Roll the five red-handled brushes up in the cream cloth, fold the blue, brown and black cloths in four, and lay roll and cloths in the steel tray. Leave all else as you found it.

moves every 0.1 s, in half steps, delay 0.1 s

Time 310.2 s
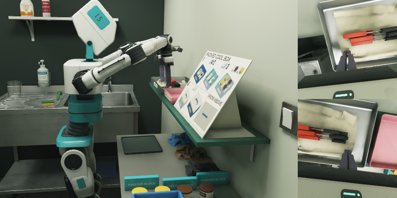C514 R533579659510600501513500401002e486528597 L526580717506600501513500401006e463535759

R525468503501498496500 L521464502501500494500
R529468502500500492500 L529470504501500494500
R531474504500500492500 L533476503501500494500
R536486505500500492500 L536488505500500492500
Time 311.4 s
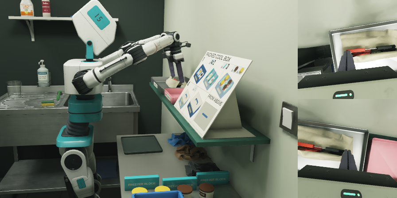C514 R553575662524597503513500401002e487529607 L545575720522597502513500401002e467533751

hold
R500500500
L500500500
hold
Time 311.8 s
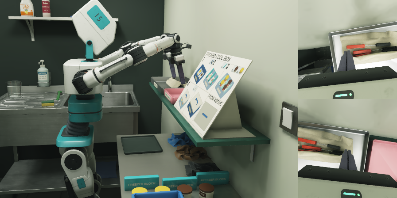C514 R554576662526597504513500401002e487530607 L547576720524597503513500401002e467533752

hold
R496496499 L494498499500500502500
R489494498498500502500 L489494498501500504500
R483494497 L485492497499500504500
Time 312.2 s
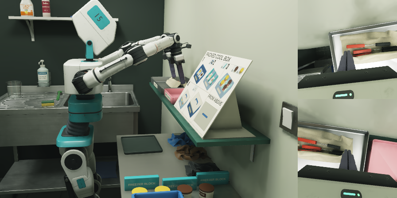C514 R554575662525597504513500401002e487530606 L546576720523597503513500401002e467533751

R481494498498500502500 L481494498499500506500
R477496497499500506500 L475496499499500506500
R471500498500500508500 L473498498500500508500
R469500496500500510500e494490491 L469500496498500511500
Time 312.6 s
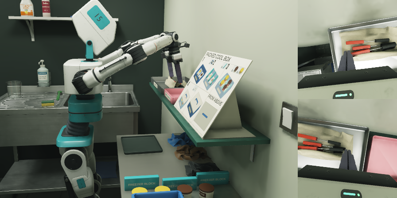C514 R549574661522597503513500401002e486529605 L541574719519598503513500401002e466532752

R466500495498500511500 L466502495498500511500
R466504495498500509500 L467506497500500508500
R467512497500500508500 L467510497500500508500
R469516496500500508500 L468516494500500508500
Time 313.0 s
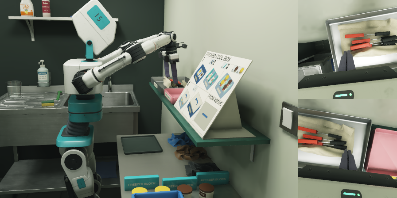C514 R542575660516599502513500401002e486527603 L534575718513599502513500401002e465532754

R471520496499500506500 L471520496500500508500
R473520498499500504500 L473520498
R475518499499500504500 L475518497499500504500
R481514498501500504500 L481514498
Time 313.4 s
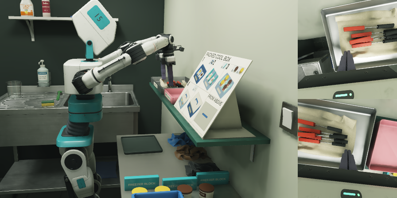C514 R535580660512599501513500401002e486528598 L527580717508600501513500401002e464534759

R487512499 L487512499498500502510
R494508499 L494506499500500500507
R496502499502500498500 L498502500500500500514
R498500498501500496500
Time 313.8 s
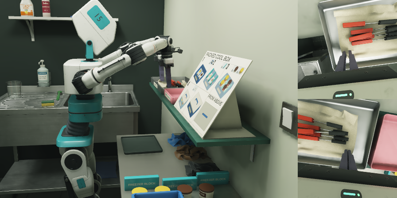C514 R533581660511599502513500401002e486528596 L525581717507600501513500401012e463534760

R500498500503500495500 L500500500500500500517
R500500500503500495500
R500500500503500495500 L502498500
R498500500503500493500 L502482500500492498500
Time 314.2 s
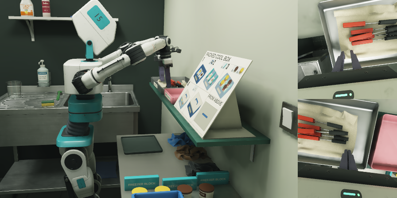C514 R533581659515599504513502401002e485528593 L526581717507600501513500401024e463534760

R498500500505498493500 L504466497499486496504
R498500498504498491500 L505458497499482496500
R498500498505500493500 L506462499499480496500
R500500500505500495500 L510476498494476499500
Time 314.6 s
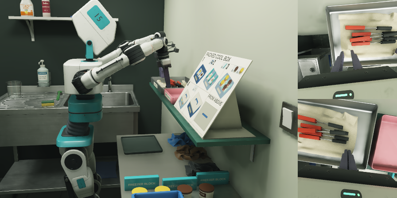C514 R532581659521598507514504401002e484528589 L527574717509600501524499403028e463532758

L512490498490470502500
L514498499489468504500
R500500500500500498500 L516500501489468504500
L518498498489468504500
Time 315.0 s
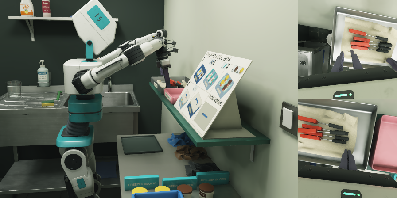C514 R532581659522597509514506401002e484528587 L529572717508600496545493411028e463531756

R500500498502500498500 L520498498488466502500
L522498497488466502500
L524500499489468504500
R498500502502500498500 L526500499489468504500
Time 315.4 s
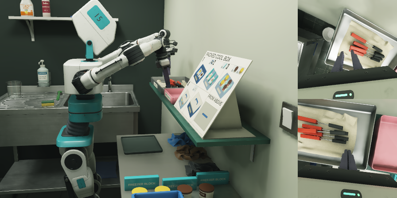C514 R532581659524597509514506401002e484528586 L534571716507599488568487428028e466532753

L526500499488468502503
L526498499490468502500
L526498499490468502500
R500500500502498498500 L526500499489468504500
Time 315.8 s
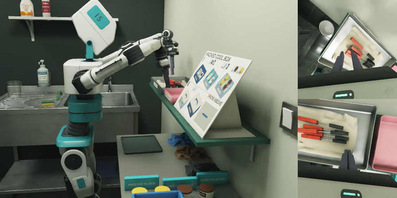C514 R532581659525596510514507401002e484528585 L540571716508598482584484448031e468533749

R500500500 L524500499489468504500
L522500499488466502500
L522498499488466502500
R500500500502500498500 L520498500488468502500
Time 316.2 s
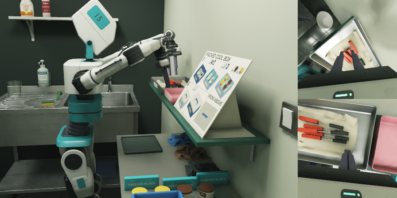C514 R532581659526596511515507401002e483528585 L545571716510597476594483469031e469534746

L518500498488468502500
L514500499489468504500
R500500500502500500500 L512500499489468504500
R500500500502500498500 L510500500489468504500
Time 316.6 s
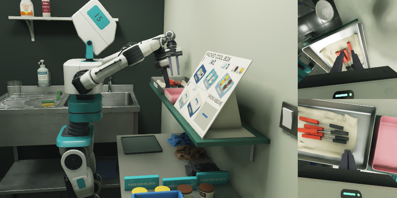C514 R532581659527596512515508401002e483528584 L548571716514595470599484494031e470535746

L504500501491470504500
L502500500494480501500
hold
hold
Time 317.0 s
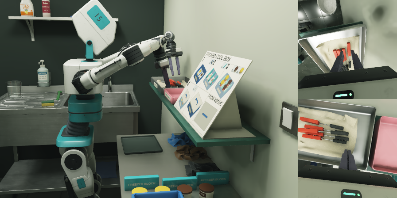C514 R532581659528595512515508402002e483528583 L549571716517593468598486513031e469536750

hold
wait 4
L497502495498500502518
L492506489499500504535
L488508484499500506500
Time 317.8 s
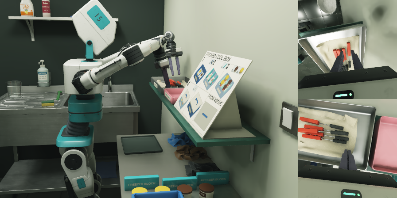C514 R532581659528595512515508402002e483528583 L549571715517593467598487513031e469536750

L488510482499500506540e499496496
L488512482499500506540
L488512482499500506540
L490514482499500506523
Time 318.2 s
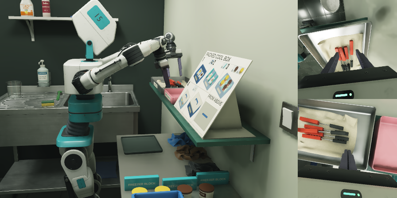C514 R532581659528595512515508402002e483528583 L546573712513594467599491513077e469536750

L492514483499500504500
L497518486499500504500
L500522490499500504500
L500528490501502504500
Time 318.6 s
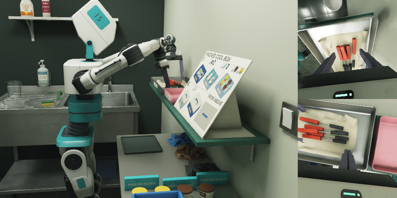C514 R532581659528595512515508402002e483528583 L545577708509594466599495513100e470537749

L500530490501500504500
L500524492499500506500
L501516496
L500508498
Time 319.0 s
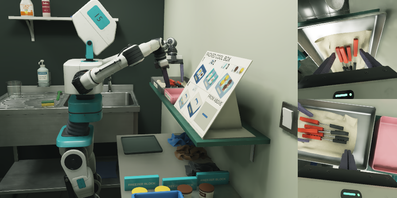C514 R532581659528595512515508402002e483528583 L545583706505594466599499513100e472540747

hold
hold
L500500500500500500493
hold
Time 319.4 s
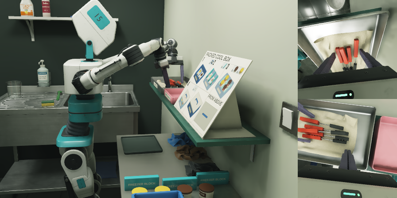C514 R532581659528595512515508402002e483528583 L545583706505594466599499513100e472541748

hold
hold
hold
hold
L500500500500500500494
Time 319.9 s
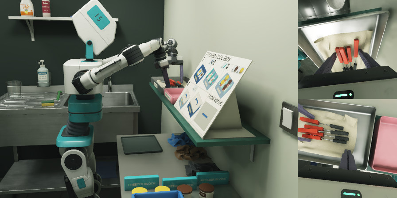C514 R532581659528595512515508402002e483528583 L545584706505594466599500513093e472541748

hold
L500500500500500500493
hold
L500500500500500500494
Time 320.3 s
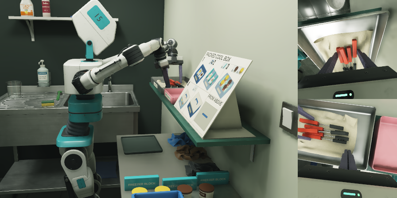C514 R532581659528595512515508402002e483528583 L545584706505594466599500513080e472541748

hold
hold
hold
L500500500500500500497
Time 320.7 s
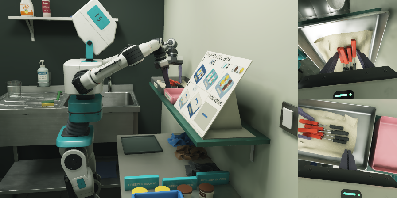C514 R532581659528595512515508402002e483528583 L545584706505594466599500513074e472541748

hold
L500500500500500500497
hold
L500500500500500500497
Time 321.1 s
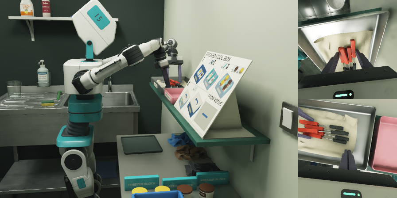C514 R532581659528595512515508402002e483528583 L545584706505594466599500513068e472541748

hold
L500500500500500500497
hold
L500500500500500500497
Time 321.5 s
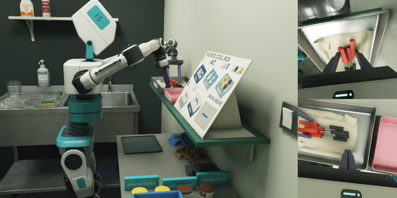C514 R532581659528595512515508402002e483528583 L545584706505594466599500513064e472541748

hold
hold
hold
hold
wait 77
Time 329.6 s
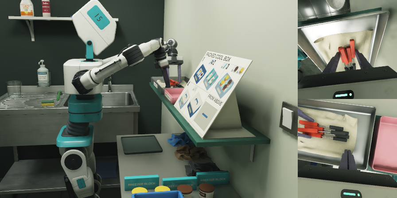C514 R532581659528595512515508402002e483528583 L545584706505594466599500513063e472541748

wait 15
L500500502500500500513
hold
hold
hold
hold
hold
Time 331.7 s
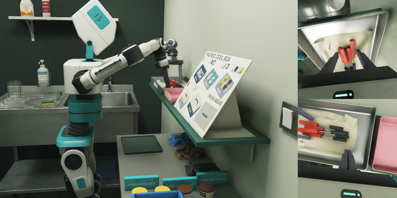C514 R532581659528595512515508402002e483528583 L545584706505594466599500513076e472541748

hold
L500492500500500498500
L501478504501500494500
L502468508502500491497
L501466512500500492500
